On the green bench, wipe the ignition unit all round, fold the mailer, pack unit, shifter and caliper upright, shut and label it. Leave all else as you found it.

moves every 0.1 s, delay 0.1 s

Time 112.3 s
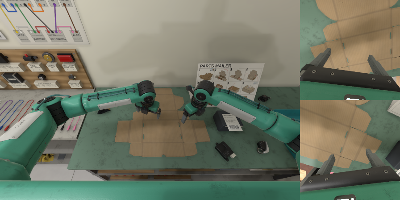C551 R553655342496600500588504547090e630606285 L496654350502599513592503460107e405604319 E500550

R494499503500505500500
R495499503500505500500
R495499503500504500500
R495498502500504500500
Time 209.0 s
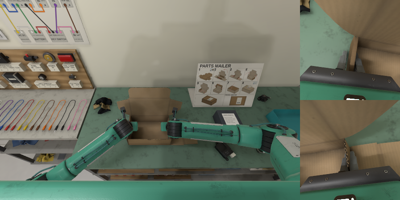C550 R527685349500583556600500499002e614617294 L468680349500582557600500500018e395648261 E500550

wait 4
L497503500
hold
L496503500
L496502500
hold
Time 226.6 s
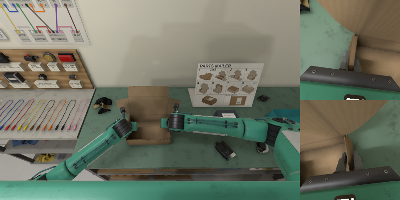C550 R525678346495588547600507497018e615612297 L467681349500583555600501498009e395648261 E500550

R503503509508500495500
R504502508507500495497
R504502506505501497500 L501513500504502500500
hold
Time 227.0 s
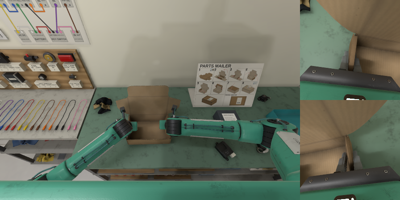C550 R525678348500583556600501498017e614614297 L467681349500583555600501500009e396648261 E500550

hold
hold
hold
hold
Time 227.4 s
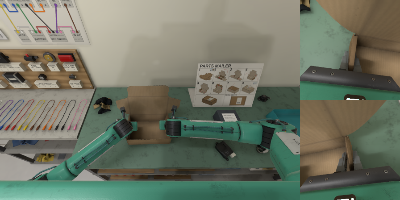C550 R525679349500582557600501497017e614614297 L467681349499583555600501500009e396648261 E500550

hold
hold
R503505502
R504508502
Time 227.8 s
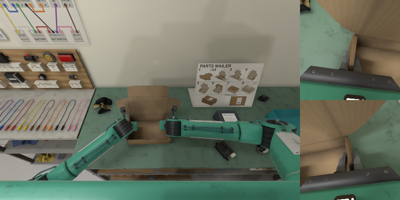C550 R525679349500582558600502497017e614614297 L467681349499583555600501500009e396648261 E500550

R504510501
R504511500
R504511500
R504513500
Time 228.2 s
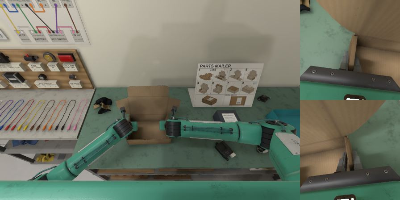C550 R525680349500582558600502497017e613615297 L467682349499583555600501499009e396648261 E500550

R504513500
R504514501500500498497
R504514501
R504514501501500498500
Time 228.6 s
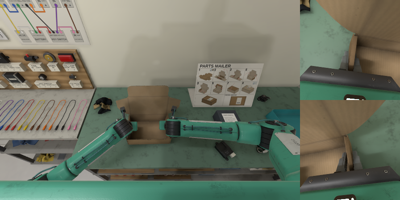C550 R525681349501583556600501497016e613615297 L467682350499583555600501499009e396648262 E500550

R505514501
R505514501502500498497
R505514501502500498500
R505514501502500498497
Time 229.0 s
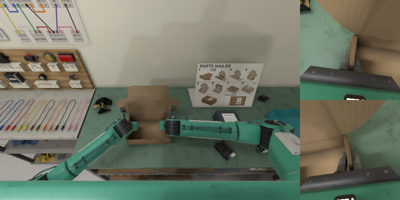C550 R526681349502583556600499497015e613615297 L467682350499583555600501499009e396648262 E500550

R505514501502500498500
R505514501502500498492
R505514501502500498500
R503514502502500498495
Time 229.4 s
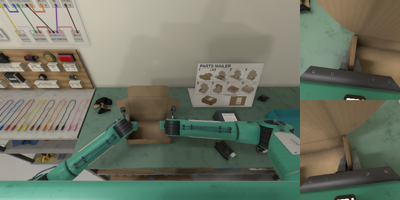C550 R526681349503583555600499497010e613615297 L467682350499583555600501499009e396648262 E500550

R503514502502500498495
R503515502503501497495
hold
R503514501
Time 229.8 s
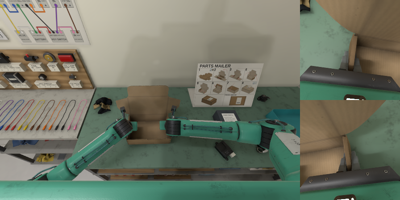C550 R526681349501583555600499499009e613614297 L467682350499583555600501499009e396648262 E500550

hold
hold
R503515502503502497509
R503517502
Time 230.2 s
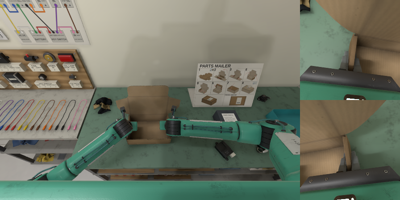C550 R526681349502583555600499498010e613615297 L467682350499583555600501499009e396648262 E500550

R503518501
R502518501
R503518501502501497510
R503518501503501497506
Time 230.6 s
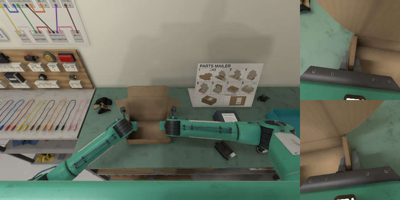C550 R526682349502584555600499498020e613615297 L467682350499583555600501499009e396648262 E500550

R503517502
R503519502
hold
hold
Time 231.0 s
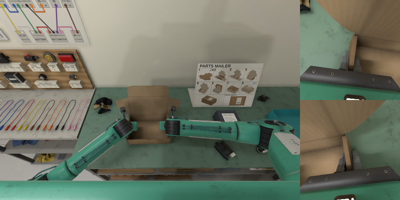C550 R526682349503584554600498498016e613615298 L467682350499583555600501499009e396648262 E500550

R502520502
hold
hold
hold
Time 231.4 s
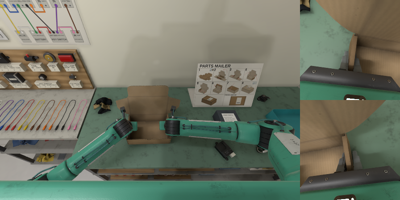C550 R526682349503584554600498498016e612615298 L467682350499583555600501499009e396648262 E500550

R503518503505501498494
R502515503505501499500
R502514503505502500497
R502513503
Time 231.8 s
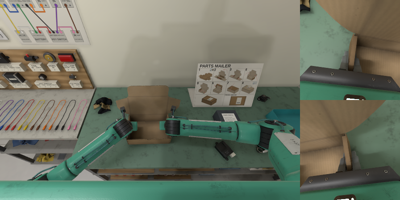C550 R526682349502584554600499498010e613615297 L467681350499583555600501499009e396648262 E500550

R502512503505501500495
hold
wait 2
L498508500
L496503501504502499517
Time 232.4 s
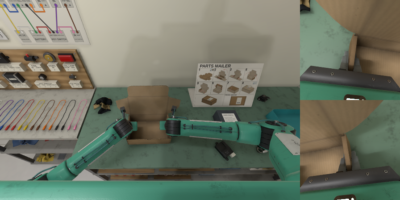C550 R526682349501584554600500497009e613615297 L467682349499583555600501499009e396648261 E500550

L496502501
hold
hold
L497502499
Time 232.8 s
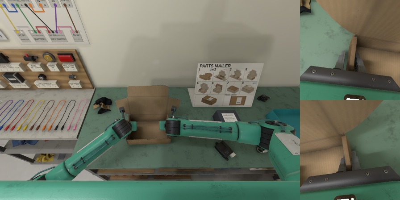C550 R526682348501584554600500498009e613615296 L466681349500582557600500499026e395648260 E500550

L497487497
L497471494
L499459494e494494509
L499457495500502500506
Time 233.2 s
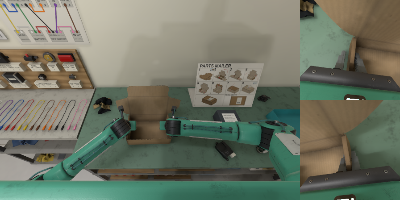C550 R526682348501584554600500497009e613615296 L466672348501582558600500498026e393647262 E500550

L499457500502508498500
L498460506504516494516
L497462513507526490500
L497463516509534487525
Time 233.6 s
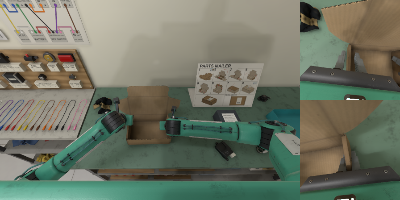C550 R526682348501584554600500498009e613615296 L466654348515579560598495481029e383640265 E500550

L497463517510537486500
L496463516509536486509
R502512503505501500500 L495465515509534486500
L495467514509532487500
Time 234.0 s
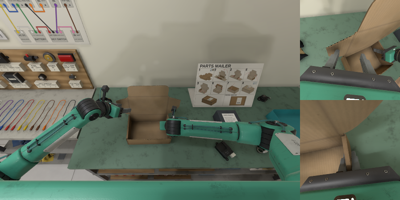C550 R526682348501584554600500498009e614615296 L465639355559565549573484434060e363621269 E500550

L494468514509530487510e488478513
L494467513508531487500e503494516
L495467512509532487506e516505522
L500470509509531487500
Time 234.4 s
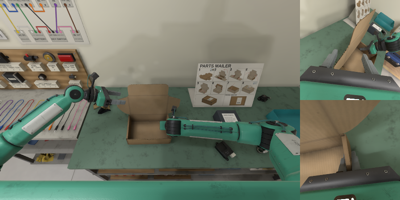C550 R526682348501584554600501498009e614615296 L462625360586547522533484407076e363616276 E500550

L508478506508527489495
L520492504505516494500
L530503503501506498493
L534510500
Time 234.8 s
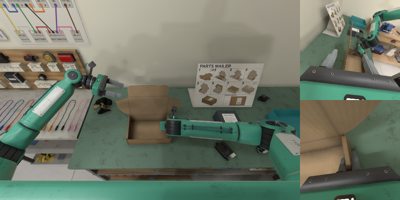C550 R526682348501584554600501498009e614615296 L467618362594535497500490400064e373620285 E500550

R502511503 L532511499500499500479
L519508499
L506503500
hold
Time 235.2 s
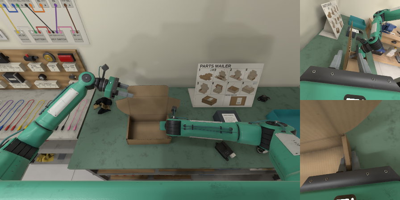C550 R526682348501584554600501498009e613615296 L478622362594534497500490400043e377623287 E500550

L500500500500500500478
hold
hold
hold
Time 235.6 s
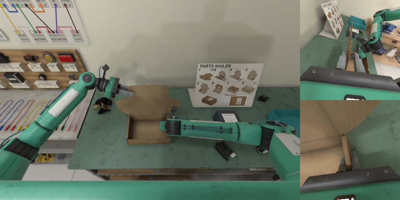C550 R526682348501584554600501498009e613615296 L478622362594534497500490400021e378623287 E500550

L499500500500500500479
hold
hold
L500500500
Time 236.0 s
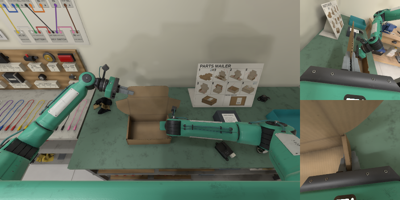C550 R526682348501584554600501498009e613615296 L478622362594534497500490400002e378623287 E500550

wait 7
L501501508516500501500
L503503515533500501500e503507496
L503507517540500501500
L502512516542500500500
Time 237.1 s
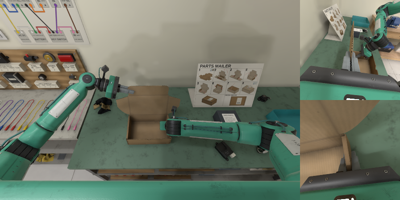C550 R526682348501584554600501497009e614615296 L478622366594534507500520402002e378625285 E500550

L501518516542500500500
L502522516542500500500
L502526516541500500500
L502526513536499500500
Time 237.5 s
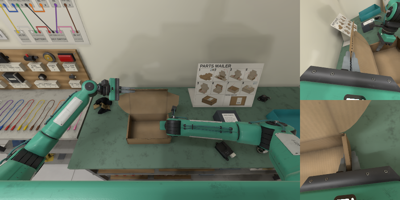C550 R526682348501585553600500497009e613615296 L478630374594522526499578437002e386636278 E500550

L502511501514499500500
L502492488490500500500e486491500
L502480478476500500500
L503478475473500500527
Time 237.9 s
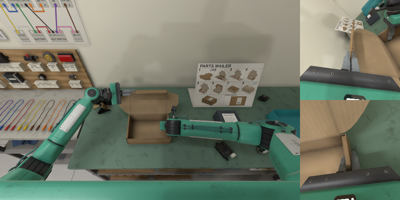C550 R526682348501585553600500498009e614615296 L478630372594521527500580439002e383635276 E500550

L503486482482500500500
L502495493493500500500
hold
L498499500499500500518
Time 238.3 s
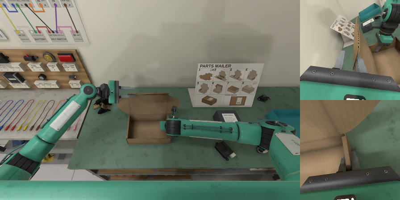C550 R526682348501585553600500498009e613615296 L479625366594527523500565424029e379632277 E500550

L491497497
L482494494500500499508
L470490489
L463488487
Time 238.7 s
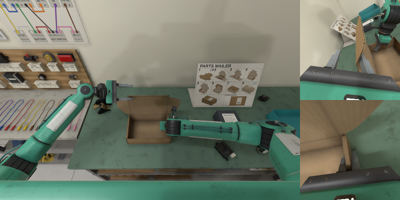C550 R526682348501584553600500498009e613615296 L471623363594526523500565424055e374630272 E500550

L475492491
L492497497
hold
hold
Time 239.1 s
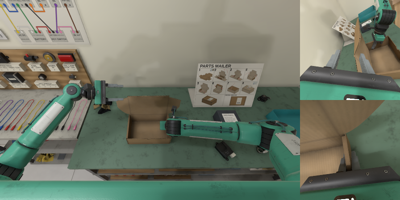C550 R526682348501584553600500498009e614615296 L465621361594526523500565424055e370628269 E500550

R502510502
R501504502504501500500
R501500502502500500500
R502498503501500500500 L500499499
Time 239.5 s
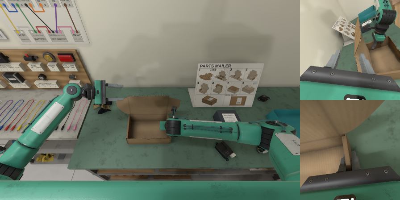C550 R526682348501585553600501498009e614615295 L465621361594526522500564424055e370628269 E500550

R505498503500500500500
R510499506499499500500
R515501510500498500500
R517501512500498500500
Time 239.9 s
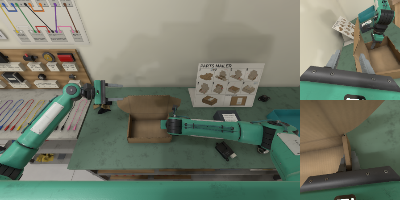C551 R529682351500585553600501499009e616613294 L465621361594526522500565424055e370628268 E500550

R517501511500497500500
R517501512
R517502512501498500500
R517502512501497500500
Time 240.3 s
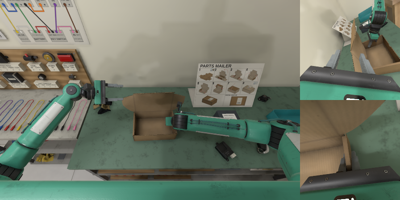C551 R535682355498585553600501502009e621610293 L465621361594526522500565424055e370628268 E500550

R517501512501497500500
R517501513501498500500
R517501513501498500500
R516501512501497500500
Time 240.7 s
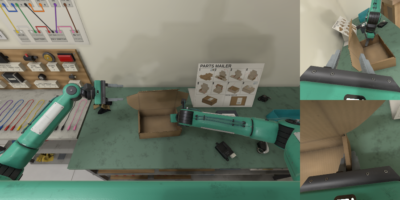C551 R542682361496585552600501506009e624606292 L465621361594526522500565424055e370628268 E500550

R515501511
R510501507501499500500
R504501502
hold
